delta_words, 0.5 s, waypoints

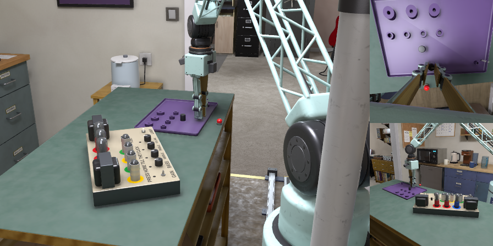R 58 559 1542, 0 100 0, 46 0 89, 22. Base. Camera 595, 0 37 93, 100 1 0

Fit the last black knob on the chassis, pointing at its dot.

R left 8 up 62 near 36 ccw 15 close 21 B500500500
